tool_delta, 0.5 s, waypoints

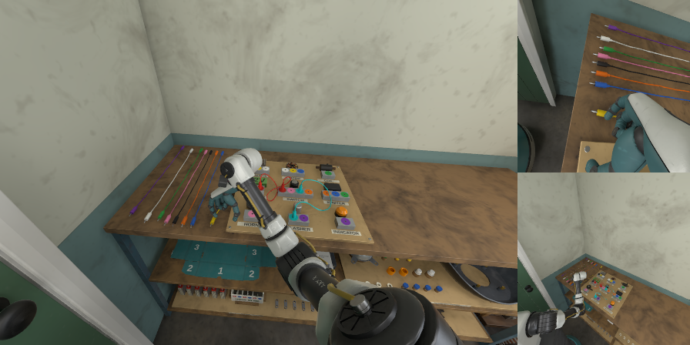R -95 528 450, 13 94 -33, -88 26 40, 44, tips 15 6 120, 15 87 122, 6 43 74, -10 40 66, -22 39 59. Base. Head -41 34. Camera 561, 2 60 80, 100 -4 0

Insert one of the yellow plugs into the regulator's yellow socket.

R500507502497502495488t501510491i501489486m500500500r500500500l500500500 B500500500
